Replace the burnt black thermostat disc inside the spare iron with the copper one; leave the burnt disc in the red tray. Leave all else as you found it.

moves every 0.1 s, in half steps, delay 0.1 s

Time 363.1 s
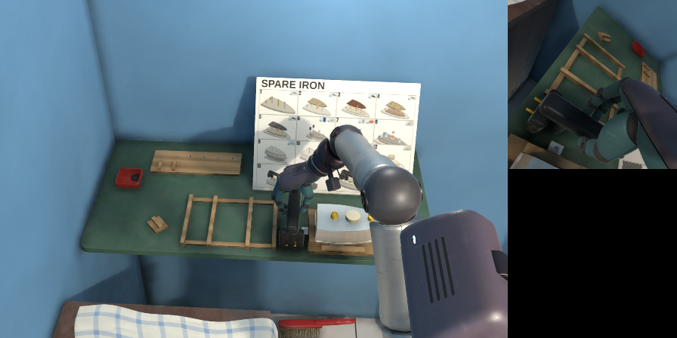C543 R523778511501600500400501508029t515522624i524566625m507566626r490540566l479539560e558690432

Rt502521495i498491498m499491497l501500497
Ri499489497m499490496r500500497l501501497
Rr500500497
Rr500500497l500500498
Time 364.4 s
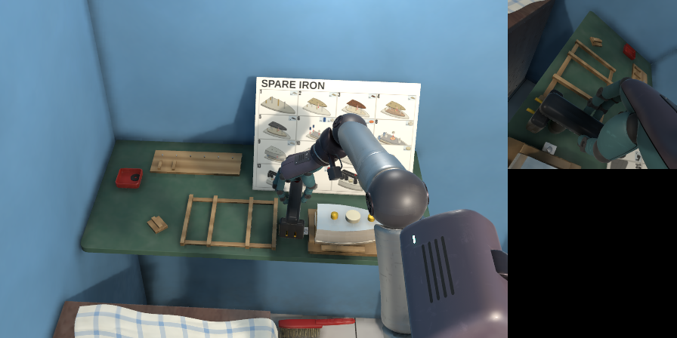C543 R525765510500600501401500516027t515524624i524566625m506566625r490541556l478542551e561687426

R556450491499576501500
R567474491500588500500
R573488490500596500500
R576494490500598500500
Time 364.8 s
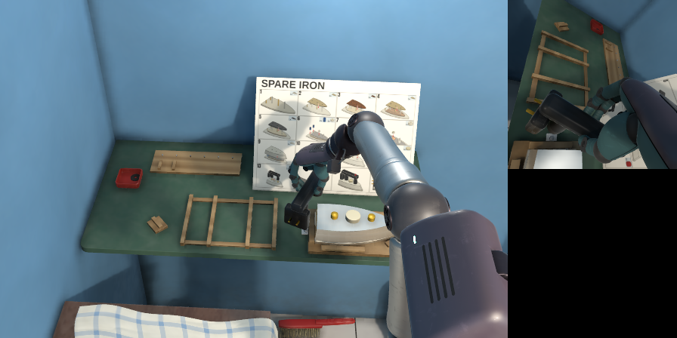C543 R533759509500600500414500552027t514524624i524566625m506566625r490542556l478542551e565684416

R574496489500598500500
R574496489500598500500
R572498489500596500500
R570500490501596499500
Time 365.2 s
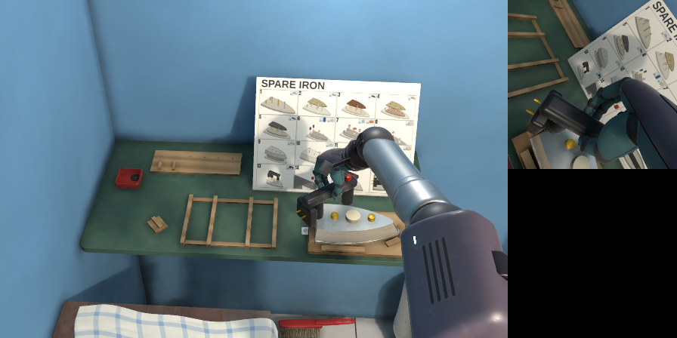C543 R545759508500600499455501589027t514524624i524566625m506566625r490542556l478542551e571682403

R563500492503588500500
R552502496503570500500
R534502498503548500500
R520504499501526499500
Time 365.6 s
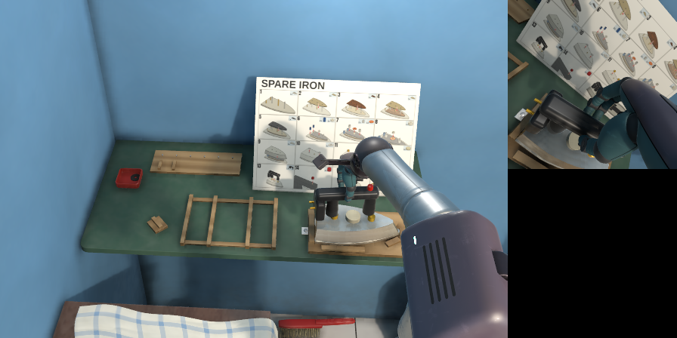C543 R555760506499600500499500600027t514525624i524566625m506566625r490542556l478542551e576682397

hold
hold
hold
hold
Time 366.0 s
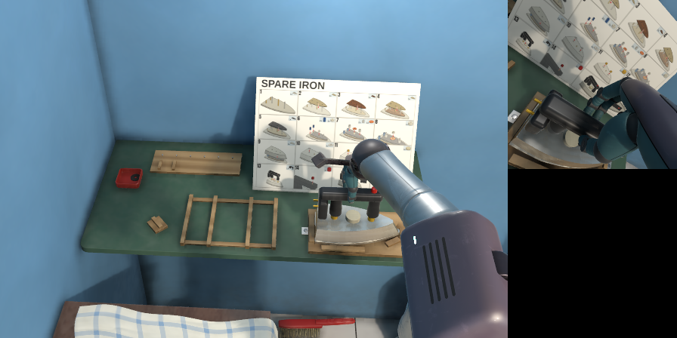C543 R556760506500600500507500600027t514525624i524566625m506566625r490542556l478542551e576682396

hold
R501498499501502501500
R500500497
R500504497
R500510497501500501500
R501512499t503520495r500501500
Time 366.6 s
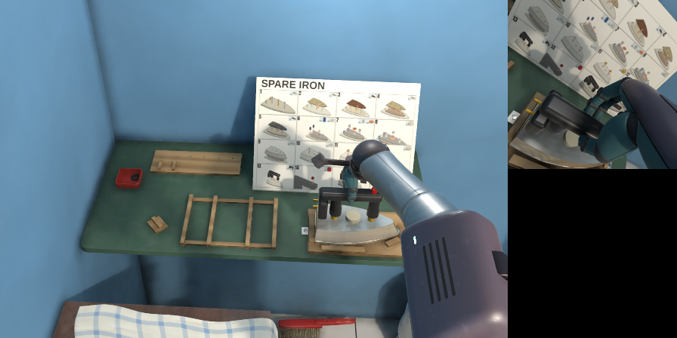C543 R556760506500600501508499600027t514525624i524566625m506566625r490542556l478542551e577682396

R501514499
R503514500
R501514499
hold
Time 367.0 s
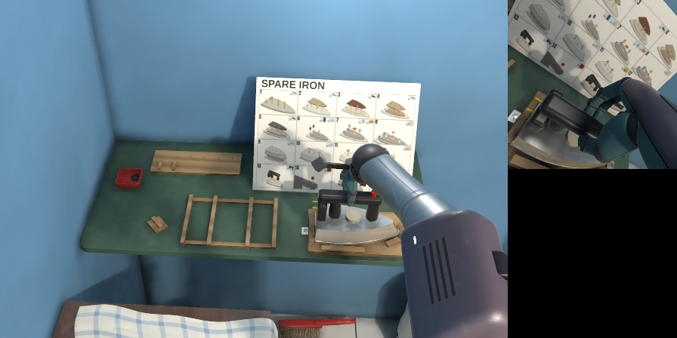C543 R556763506499600501508499600027t515524624i524566625m506566625r490543556l478542551e576682397

R503496500
R504494498
hold
hold
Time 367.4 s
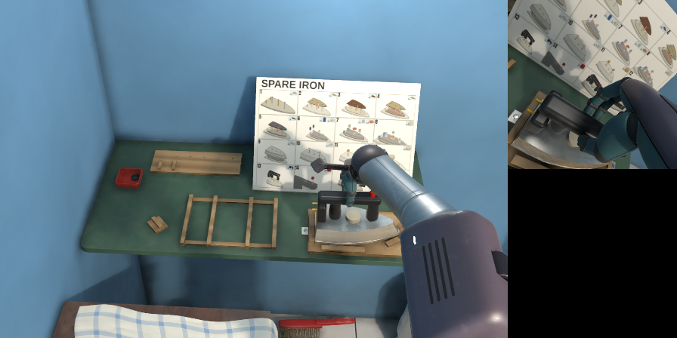C543 R556763506499600501508499600027t515524624i524566625m506566625r490543556l478542551e576682397

hold
hold
R503500500499498501500
R503498500499494501500
hold
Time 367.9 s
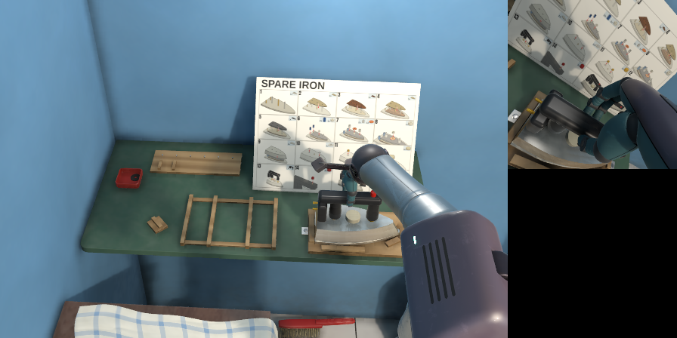C543 R556763506499600501507499600027t515524624i524566625m506566625r490543556l478542551e576682397

R500498500
R500500500500502500500
R500500500500506500500
R500498500500510500500
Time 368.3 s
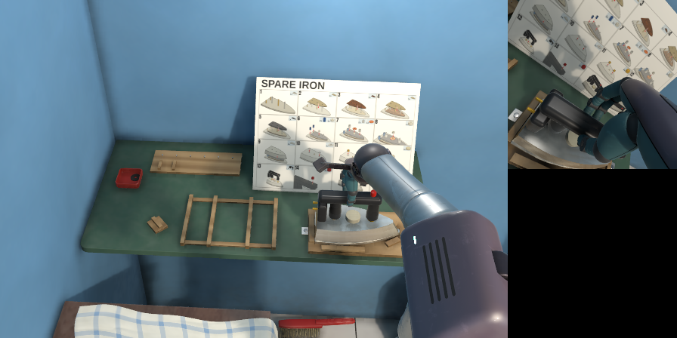C543 R556763506499600501505499600027t516524624i524566625m506566625r490543556l478542551e576682397

R501498499500510500500
hold
R503500497500502500500
R501500499500498500500
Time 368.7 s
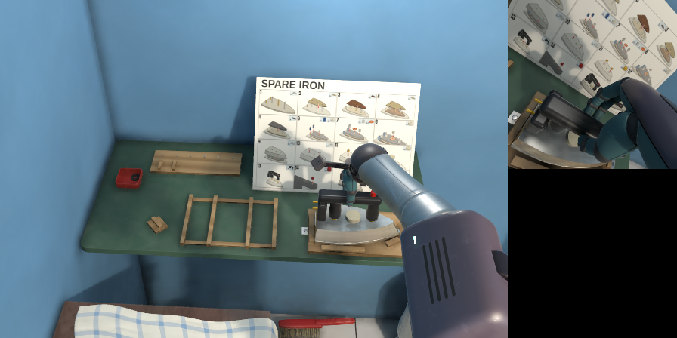C543 R556763506499600501510499599027t515524624i524566625m506566625r490543556l478542551e576682397

R501500499500494500500
hold
hold
hold
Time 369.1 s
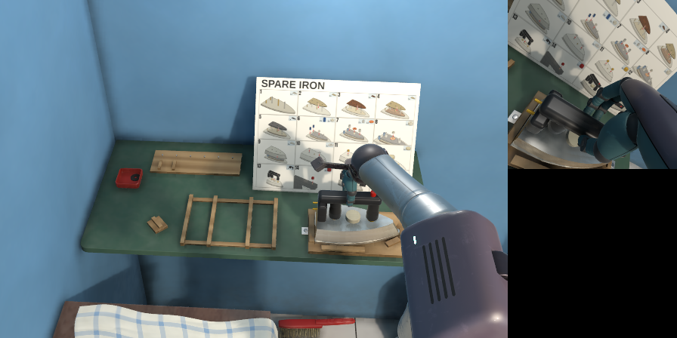C543 R556763506499600501508499600027t515524624i524566625m506566625r490543556l478542551e576682397

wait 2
R503502500
R501504499
R501508499
R501510499
hold
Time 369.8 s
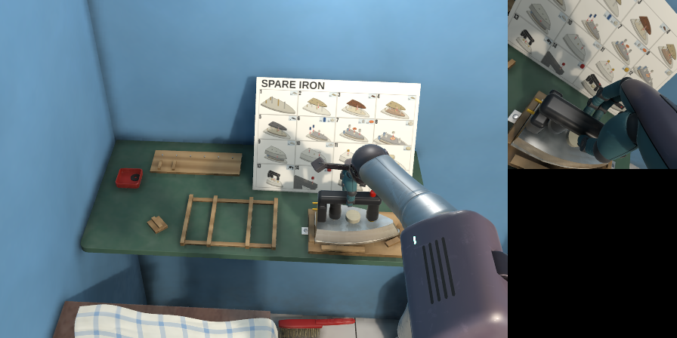C543 R556763506499600501508499600027t515524624i524566625m506566625r490543556l478542551e576682397

R503498500
hold
Rt500520495i498489497m500492498
hold
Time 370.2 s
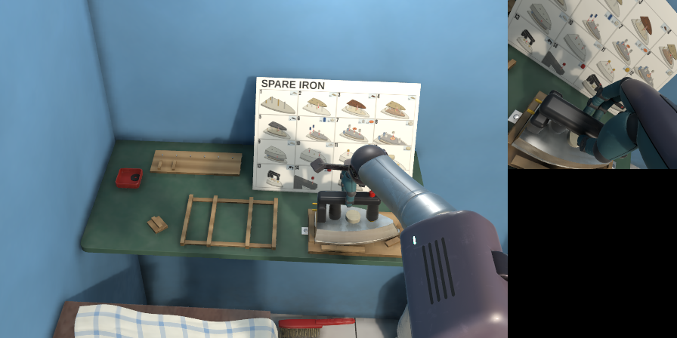C543 R556763506499600501508499600027t515524624i524566625m506566625r490543556l478542551e576682397

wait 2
R504500498
R506500500
hold
R503500503
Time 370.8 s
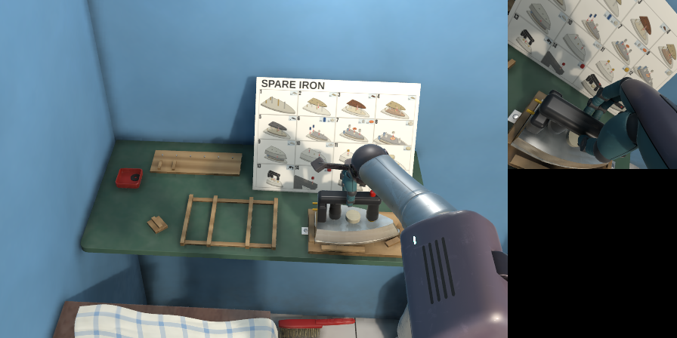C543 R556763506499600501508499600027t515524624i524566625m507566625r490543556l478542551e576682397

R500502503
R499502501
R499500499
R498500496
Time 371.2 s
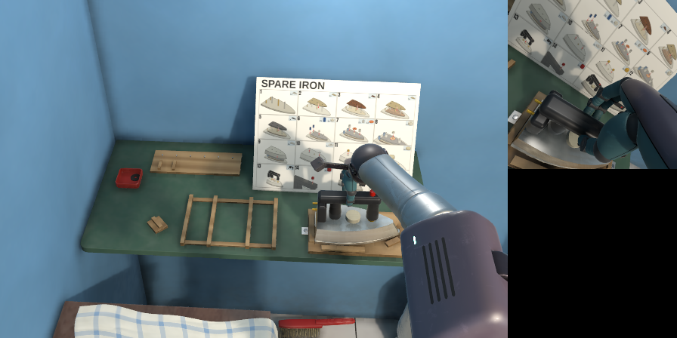C543 R556763507499600501508499600027t515524624i524566625m507566625r490543556l478542551e576682397

hold
R501500496
R504500496
R505500497
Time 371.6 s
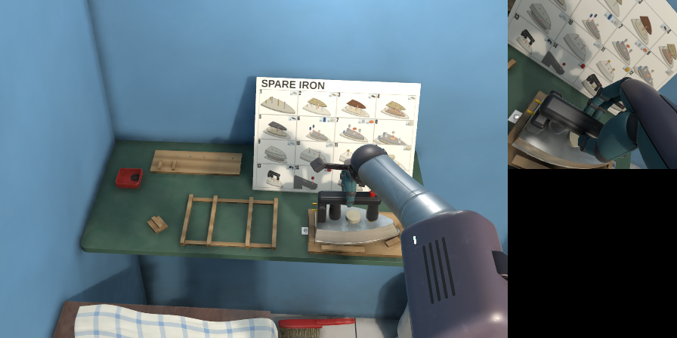C543 R556763506499600501508499600027t515524624i524566625m507566625r490543556l478542551e576682397

R507500498
R507500501
R504500501
R501500501
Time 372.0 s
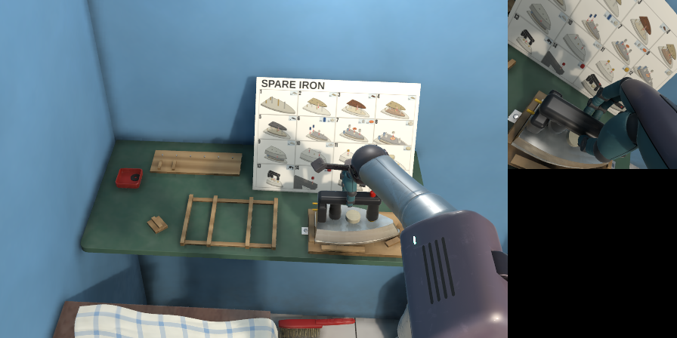C543 R556763506499600501508499600027t515524624i524566625m507566625r490543556l478542551e576682397

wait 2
R501502499
R501506499t502520494
R501508499
R503508500
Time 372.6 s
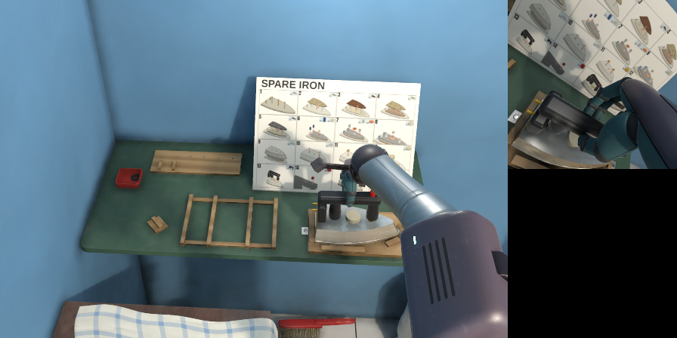C543 R556763506499600501508499600027t515525624i524566625m507566625r490543556l478542551e576682397

hold
R503498500
hold
hold
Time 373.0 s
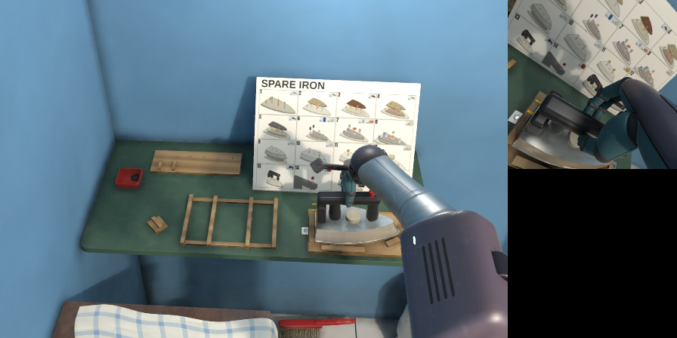C543 R556763506499600501508499600027t515524624i524566625m507566625r490543556l478542551e576682397

hold
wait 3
R504502498500496500500
R504502498500492500500
hold
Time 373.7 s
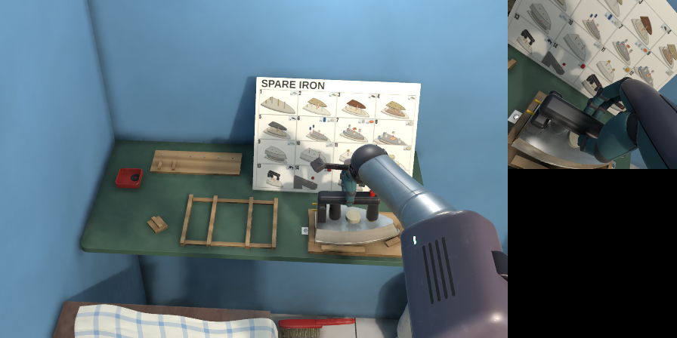C543 R556763506499600501507499600027t515525624i524566625m507566625r490543556l478542551e576682397

R501500499
R500500500499502501500
R499500499499508501500
R500500500500512500500
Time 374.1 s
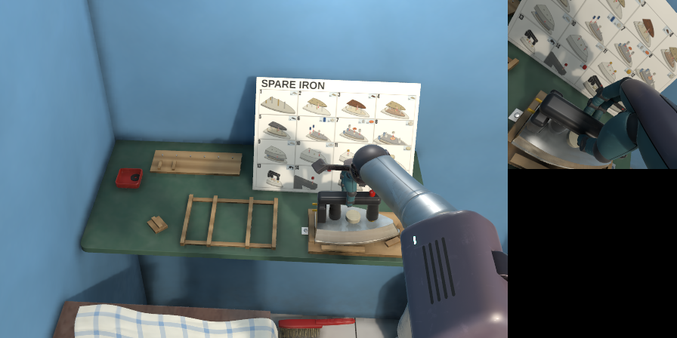C543 R556763506499600501505499600027t516524624i524566626m507566625r490543556l478542551e576682397

R501500499500514500500
R504500498
hold
R504502498500496500500
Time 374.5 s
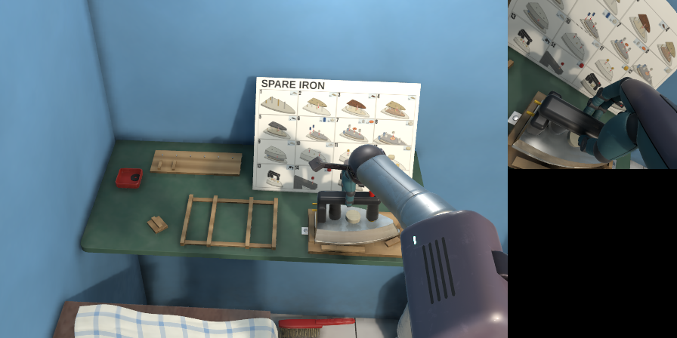C543 R556763506499600501511499599027t514525624i524566626m507566625r490543556l478542551e576682397

R503502500500492500500
hold
R503500500
hold
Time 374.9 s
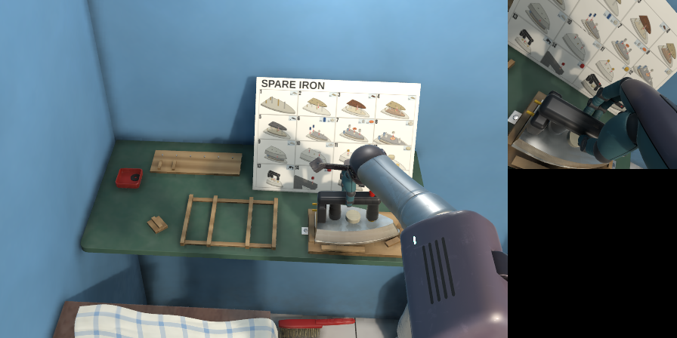C543 R556763506500600501509499600027t515525624i524566626m507566625r490543556l478542551e576682397

hold
hold
R501504499
R501508499
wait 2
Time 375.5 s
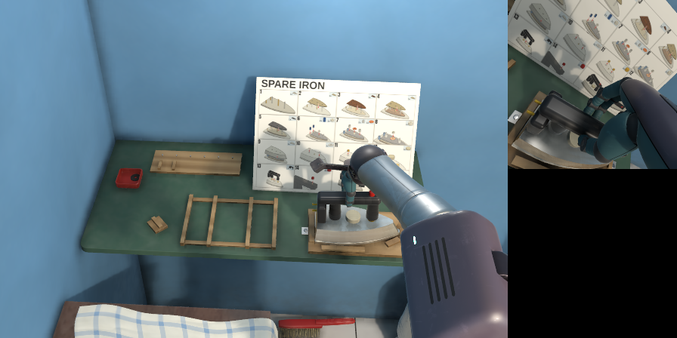C543 R556763506499600501508499600027t515525624i524566626m507566625r490543556l478542551e576682397

R504506498499500501500
hold
hold
R504498498
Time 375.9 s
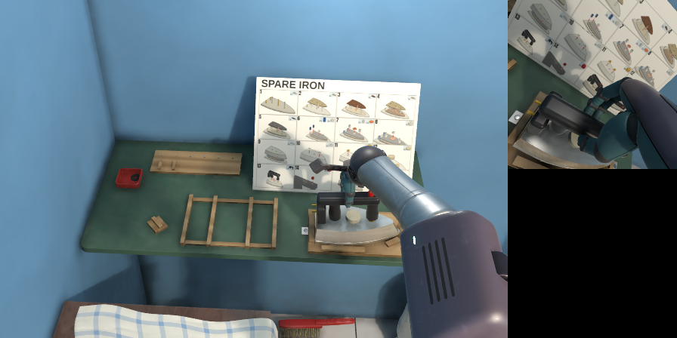C543 R555764506499600501508499600027t515525624i524566626m507566625r490543556l478542551e576682397

hold
R503500500500500500500
hold
hold
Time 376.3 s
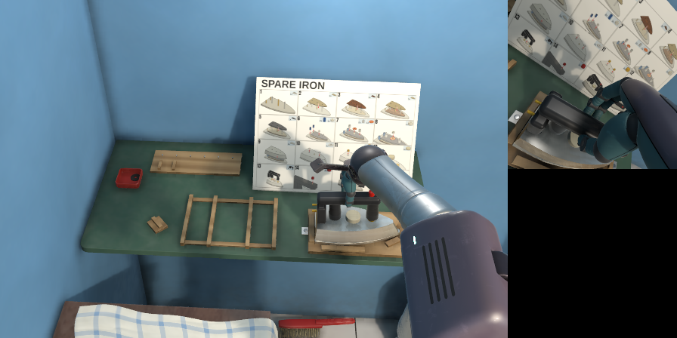C543 R556763506499600501508499600027t515524624i524566626m507566625r490543556l478542551e576682397

hold
R504502498t503532488i497483494m499485494
R504504498t506546477i496475490m498478490
R504510498t506547476i496474489m498477489
R504516498t506548475i497473489m498476489
R507522498
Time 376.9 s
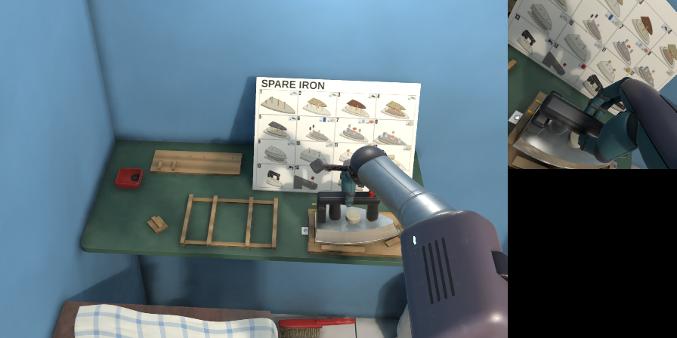C543 R555764506499600502508498600025t515526624i522566625m506566625r490543556l478542551e576682397

R507526498
R504524501
R500526497
hold
